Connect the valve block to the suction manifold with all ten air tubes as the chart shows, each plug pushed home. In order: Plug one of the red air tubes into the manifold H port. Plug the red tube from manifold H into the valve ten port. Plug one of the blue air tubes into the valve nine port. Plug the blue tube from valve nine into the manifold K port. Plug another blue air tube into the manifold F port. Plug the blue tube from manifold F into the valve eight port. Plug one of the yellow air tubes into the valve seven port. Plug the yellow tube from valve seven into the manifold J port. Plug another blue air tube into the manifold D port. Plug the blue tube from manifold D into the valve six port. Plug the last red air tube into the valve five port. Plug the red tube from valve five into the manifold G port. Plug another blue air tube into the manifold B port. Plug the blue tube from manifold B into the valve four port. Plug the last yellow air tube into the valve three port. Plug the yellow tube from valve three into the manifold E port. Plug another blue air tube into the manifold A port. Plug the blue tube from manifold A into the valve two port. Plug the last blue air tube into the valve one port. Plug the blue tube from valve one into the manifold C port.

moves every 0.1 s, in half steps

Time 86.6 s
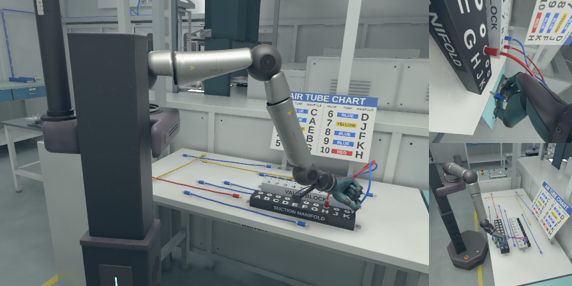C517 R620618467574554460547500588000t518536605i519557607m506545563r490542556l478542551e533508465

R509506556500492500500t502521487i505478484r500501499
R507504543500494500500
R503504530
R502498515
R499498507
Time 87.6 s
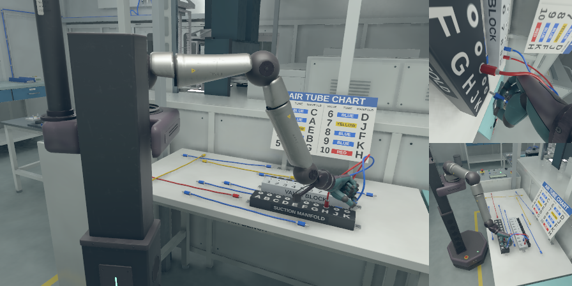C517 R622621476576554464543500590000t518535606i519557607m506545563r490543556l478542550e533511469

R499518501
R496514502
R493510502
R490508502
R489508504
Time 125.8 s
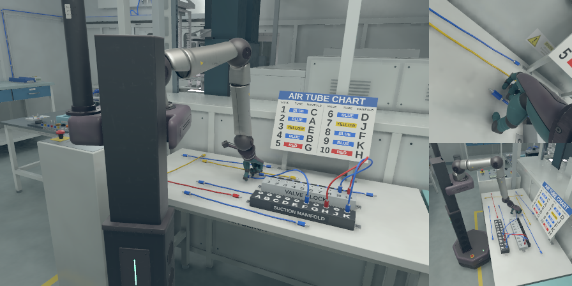C517 R543638569500600500553500585039t513509612i515583613m507544574r490540566l479539559e520501530

hold
Rt502501500
hold
Rt501502500
R499496499
R500488497
R503474497
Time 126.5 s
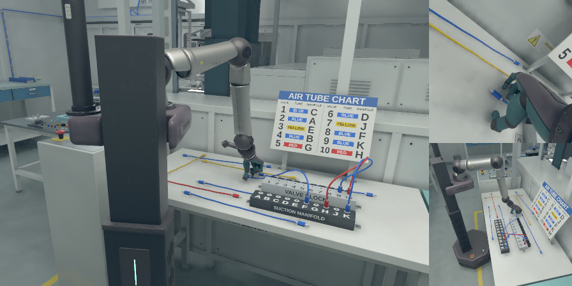C517 R543638569500600500553500585037t516511612i515582613m507544574r490540566l479539559e520500530

R504460496
R507450495t499500500
R505448494
R505454494
R502464494
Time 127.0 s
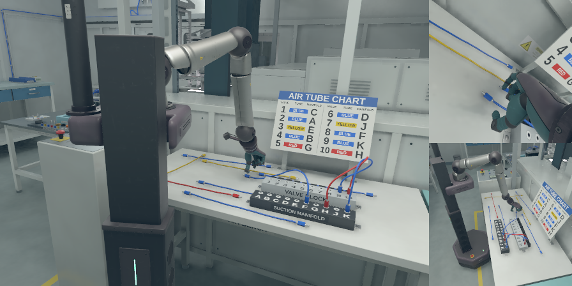C517 R544628568500600500552500585037t515511612i515582613m507544574r490540566l479539559e520492527

R503476497
hold
hold
hold
Rt501507495i501492495
Rt502513494i502488494
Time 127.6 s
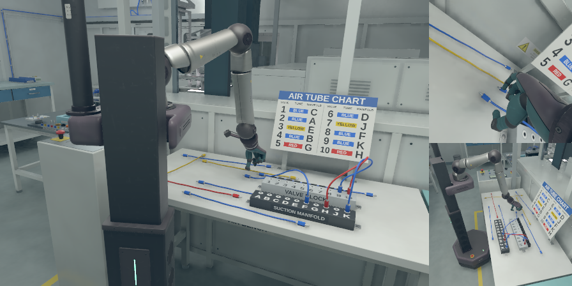C517 R545626568500600500553500585030t516515609i516577610m507544574r490540566l479539559e519489526

hold
Rt501507499i501494499
Rt500501500i500496500
hold
hold
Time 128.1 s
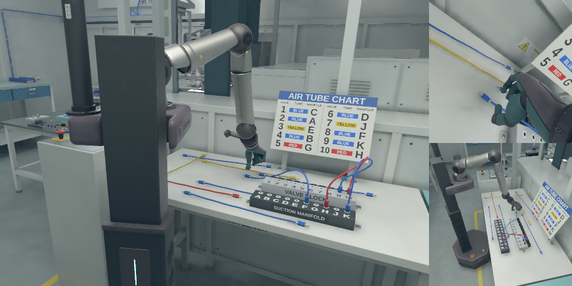C517 R545626568500600500553500585017t517523607i517568608m507544574r490540566l479539559e519489526

Ri500499500
Rt501504498i501495498m500500499r500500499l500500499
Rt500502500i500499500m499500500r499500500l500500501
Rt500504499i500497499m500500499r500500499l500500499
Rt500501501i499503501m500500501r500500501l500500501
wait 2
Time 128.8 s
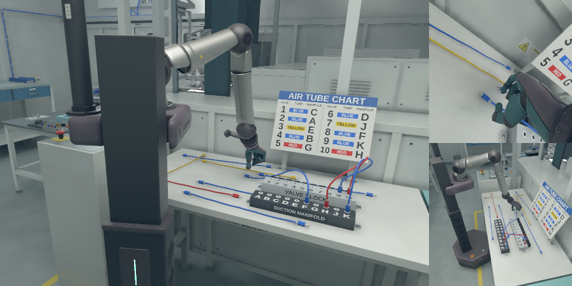C517 R545626568500600500553500585013t517527606i517566607m506544574r490540566l479539559e519489526

R495512503500506503500i500501500
R491528508503512505500
R485548511506518511500
R484560512508520512500
R488558508
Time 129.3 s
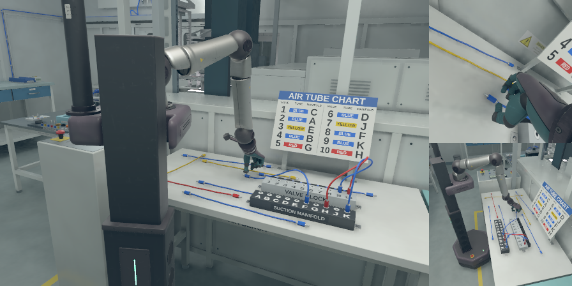C517 R543631570496600502558500581014t517527607i517568607m506544574r490540567l479539560e520496527

R493548505504508504500
R497530500
R499518499
hold
R499502499
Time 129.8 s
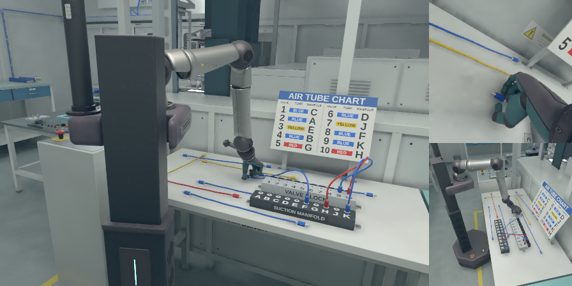C517 R542640571493600505562500578014t517527607i517568607m506544574r490540567l479539560e521503528

hold
hold
Rt500505500i500495500
R500500497
Ri501495500
R499500499i501495500
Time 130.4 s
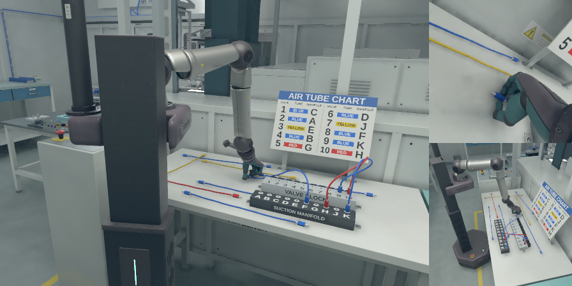C517 R542640571493600505562500578007t517531606i518563608m506544574r490540567l479539560e521503528

Ri500495500
Rt500502500i500495500
Rt501501500i499500500
Rt502508496i502493496m500500498r500500498l500500499
R499496499t502516491i503485490m500500497r500500497l500500497
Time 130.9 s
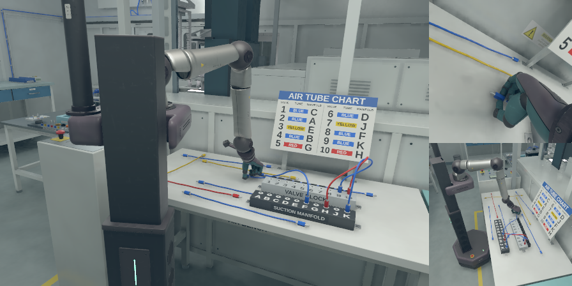C517 R542640571493600505562500578002t518534606i519558607m507544573r490540566l478539559e521503528

R499490499t503522486i505479485m500500497l501500497
R499476499i503481487m500500497r500500497
R499466499t503522487i503480488m500500497r500500497l501501498
R499460499m500500497l501500498
R499464499m500500497r500500497l500500498
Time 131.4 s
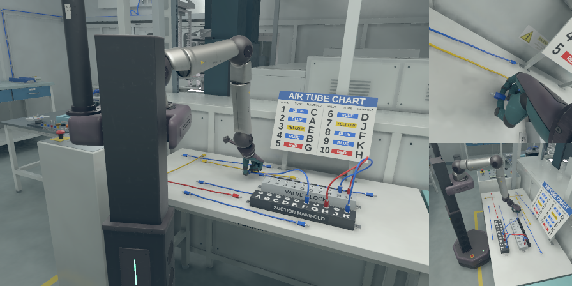C517 R542635571493600505562500578000t516536606i519557607m507544568r490540561l479540555e521499528

R499476499t504521486i504480486m500500497l500500498
hold
Rm500500497r500501497l500501498
hold
hold
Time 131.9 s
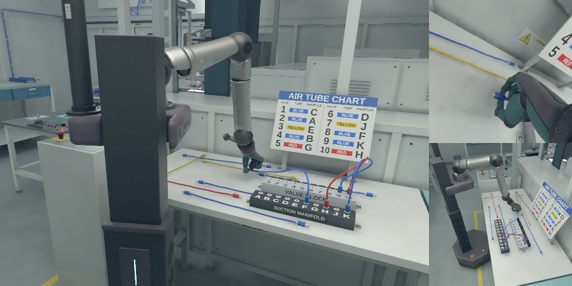C517 R542633571493600505562500578000t516536606i519557606m507544564r490541558l479541552e520496527

Rm500501498r500501499l500501499
hold
R501496499
Rr499501499
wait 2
R509490492496500496500
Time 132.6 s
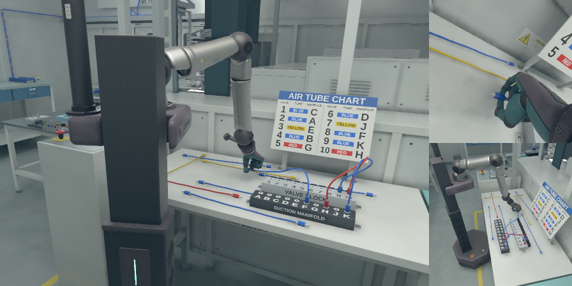C517 R542633571493600505562500578000t516536606i519557606m507545562r490542556l478542551e521496527

R524478482492498491500
R552464463486494482500
R577454443480492474500
R600452429475490465500
R611456422471490461500
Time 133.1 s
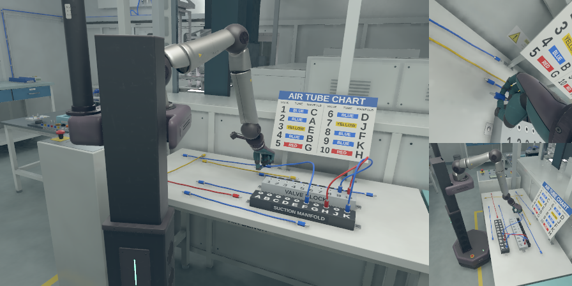C517 R555626562507600494559500581000t516536606i519557606m507545562r490542556l478542551e517489529

R618462418470490458500
R621466417472490456500
R622470416472488456500
R622474416473488455500
R622480416473488455500
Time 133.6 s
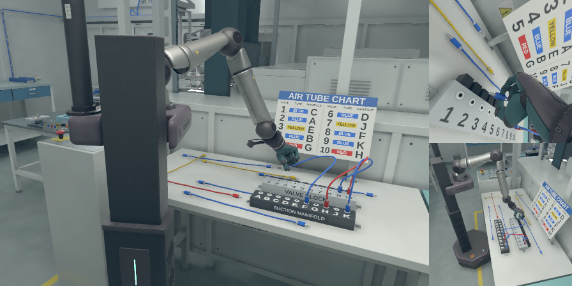C517 R585618542541588475552500586000t516536606i519557606m507545562r490542556l478542551e512492535

R622484416474490453500
R621490417474490453500t505522485i504480487r500501499
R618494420476490455500
R607502427479490460500
R594510433482492466500
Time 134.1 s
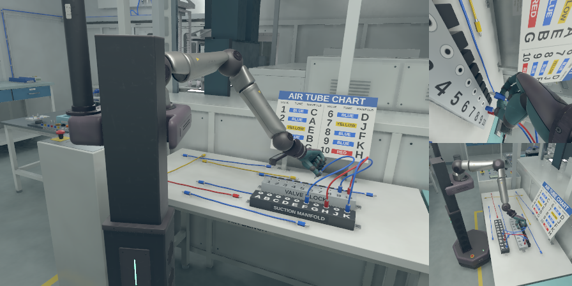C517 R612616525568565465545500589000t517536606i519557607m507545562r490543556l478542551e513510538

R573518447488494474500
R554522460492496479500
R535520472495496488500
R520514483497498492500
R511506491
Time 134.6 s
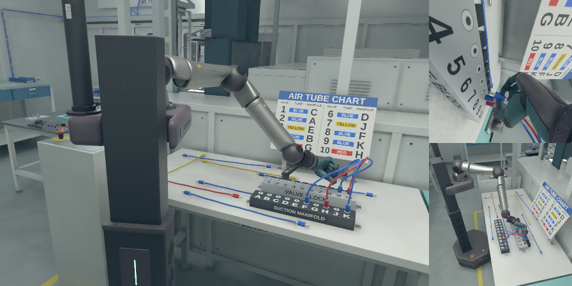C517 R622619518576555464543500590000t517536606i519557607m507545562r490543556l478542551e517524534

hold
hold
R497500497
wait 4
R497498497
hold
hold
hold
R501506499501500501500
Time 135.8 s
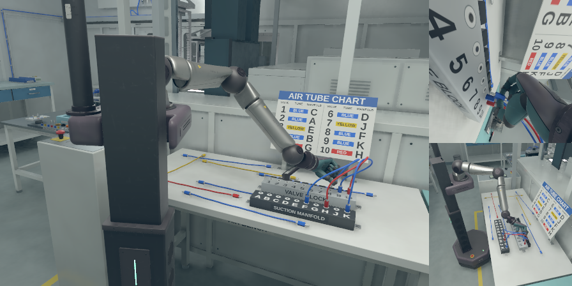C517 R622620518576554464543500590000t517536606i519557607m507545562r490543556l478542551e517525534

R504514501502500504500
R503520500
R500516500
R496512499
R494508500
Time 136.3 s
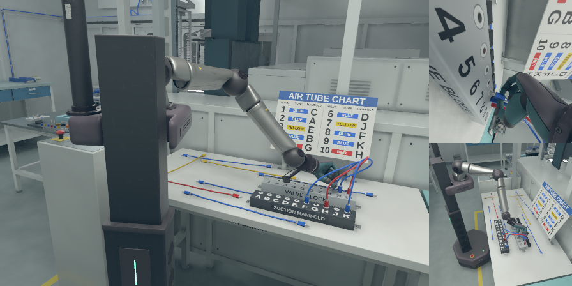C517 R623624518575556464543500590000t517536606i519557607m507545562r490543556l478542551e518527532

R493506502
R493504502501500501500
R489502501503500505500
R486500501506500511500
R483500498507500514500
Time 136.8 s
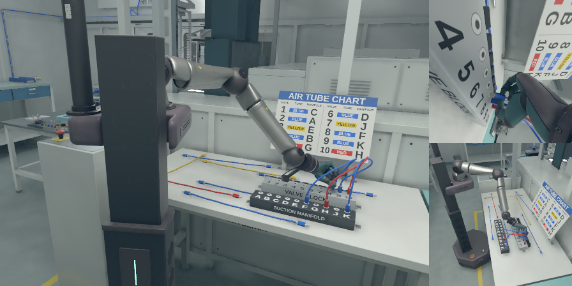C517 R622624519573559466543500590000t516536606i519557607m507545562r490543556l478542551e519526532

R482502500508500515500
R480504498507500517500
R480504498507500517500t505523485i505477485
R481506497507500517500
R480506498507500517500
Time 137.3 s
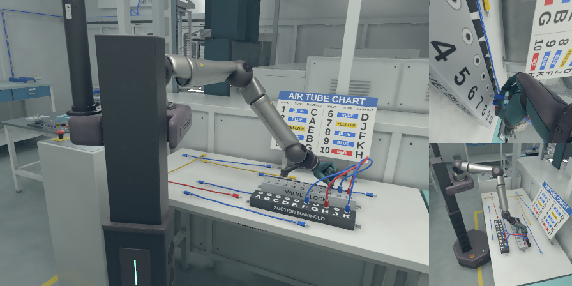C517 R619624519566568469543499590000t515537606i518557608m507545562r490543556l478542551e522519529

R484508497502500507500t506523484i506475482
R488510495496500496500
R488510495494500492500
hold
hold
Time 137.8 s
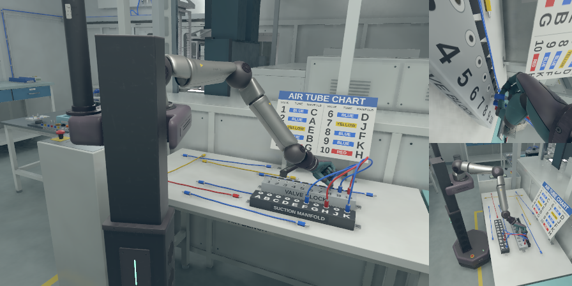C517 R619624519568567468543499590000t515537606i518558609m507545562r490543556l478542551e521520529

hold
R491506495
hold
R491508495503500497500
R490512494508500488500
R488516495513500479500
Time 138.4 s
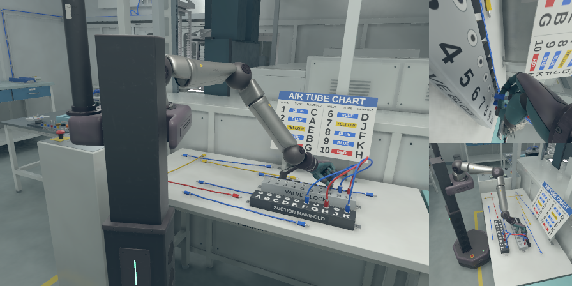C517 R619625519569565470543497590000t515537606i518558609m507545562r490543556l478542551e521522530

R490514496515500474500
R491516495513500477500
R491518495512500487500
R493520496
R494520498499500499500
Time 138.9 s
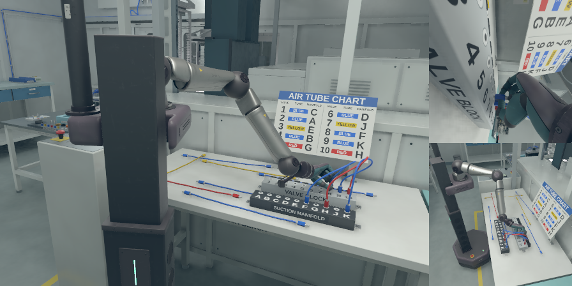C517 R619626519578558476541482589000t514537605i518557609m507545562r490543556l478542551e520529529

R493520499493500496500
R490518499491500489500
R489516498496500486500
R487520497503500487500
R488520495509500492500
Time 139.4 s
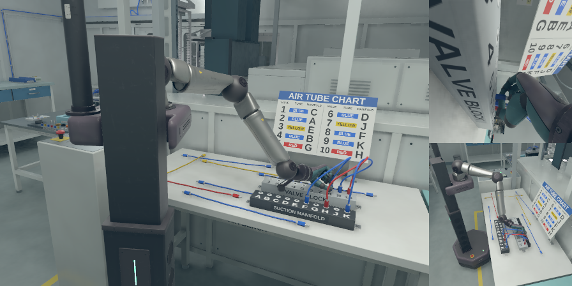C517 R619627519582552475540481590000t513537605i518557609m507545562r490543556l478542551e519534530

R490520494513500501500
R493520493509498508500
R493522496501500508500
R491522498492500506500
R491520498
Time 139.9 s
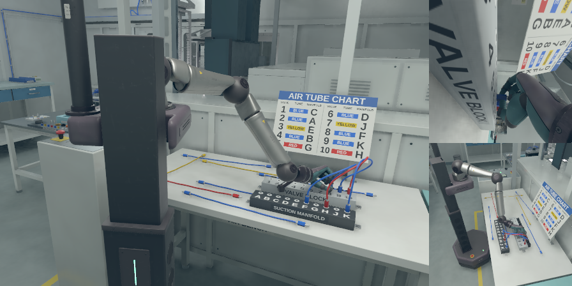C517 R619627519581554477540477589000t512538604i518557609m507545562r490543556l478542551e520534529

hold
hold
R496504499499500501500
R494508498
R493504496497500500500
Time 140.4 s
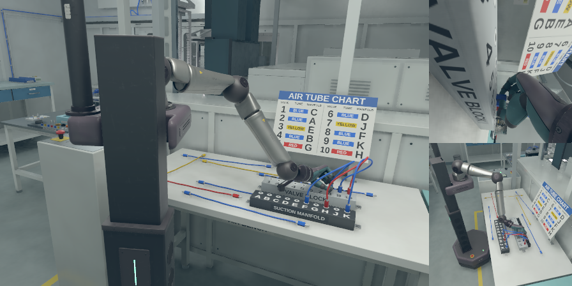C517 R619627519581554477540479589000t512537604i518557609m507545562r490543556l478542551e520533529

R493502496497500500500
R493500496
hold
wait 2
R494504498t508522486i506476482
Rt507514492i504484488m500499503r500499502l500500501
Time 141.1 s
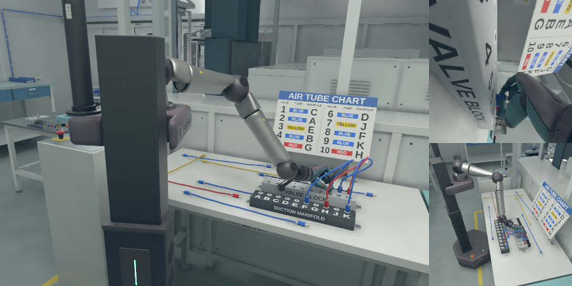C517 R619627519581554476540479589000t513537605i518557609m507545562r490543556l478542551e519533529

R494506498t505500499i501499496m500499506r500498506l501499503
Rt504491501i499509499m500498509r500497507l501498505
Rt504490501i499511499m500499508r500499508l500499504
R493502499t503489502i499510500m500500506r500500506
R493498499t501494501i499504500m499501505r500500504l500500502
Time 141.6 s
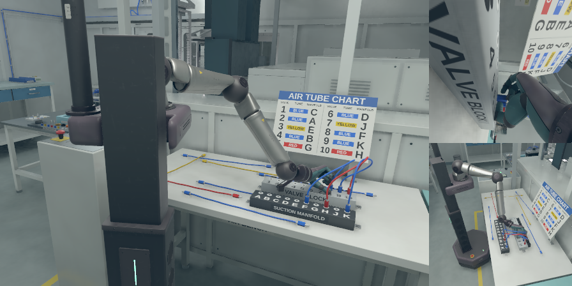C517 R618628519581554476540480589010t516529605i517566607m507543571r490540564l478540556e519533530

R489494498t502496501i499500500m499501504r500500504
R477486501t502498501i500498500l500500502
R468478506501500501500m500500499l500500501
R457464515506500505500i500499500r500500499
R447454520508500509500t500502500r500500498l501499501
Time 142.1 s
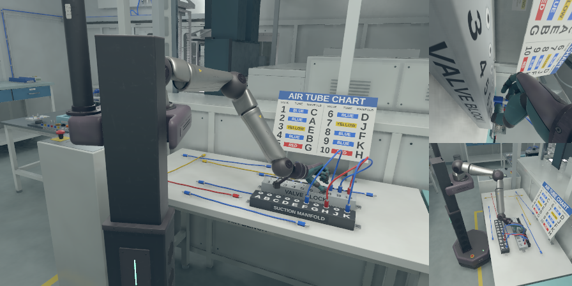C517 R614625521580555476541479589016t518524607i517568608m506543574r490540568l478540559e517529533

R436444527512500513500
R430440531517500517500t499502499
R428436533518500519500r500500499
R431440530518502519500
R445452523515500516500
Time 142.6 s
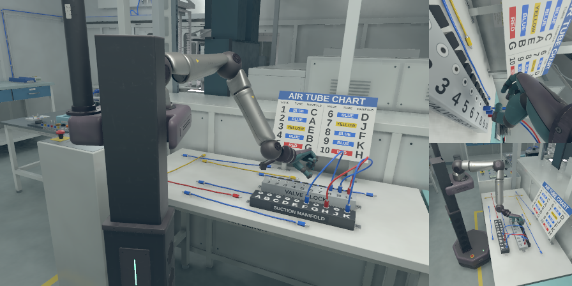C517 R599613527573566483543475586014t517527606i517568608m506543574r490540566l479539559e512510539

R463466515511500512500
R479480508
hold
hold
hold
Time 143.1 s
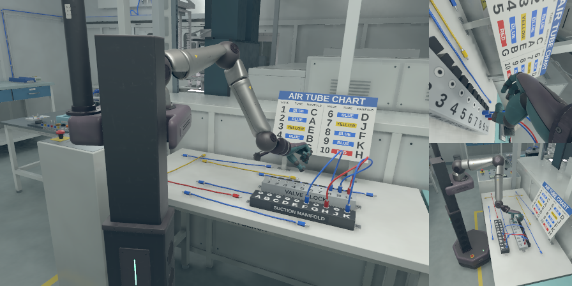C517 R594608530569571486545473585014t517527606i517568608m506543574r490540566l479539559e510503540

hold
hold
R500498497
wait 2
R497500500
R485504514500496503500
R463512539498488506500
R429520571497478513500
